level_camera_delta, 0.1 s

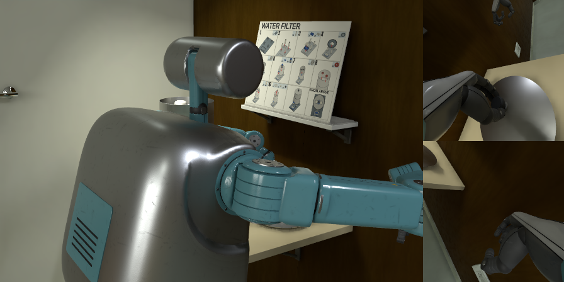R 509 546 1204, 0 100 0, 59 0 81, 20, tips 16 23 106, 17 72 108, 6 43 74. L 233 562 1522, 0 100 1, -98 -1 19, 26, tips 16 -26 124, 23 -67 125, 7 -67 124. Base. Camera 618, 0 23 97, 100 -1 0

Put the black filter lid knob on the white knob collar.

R500501500500500500501t500500500i500500500m500500500 L500504499499544500485t502479493i499509498m500508498 B500500500
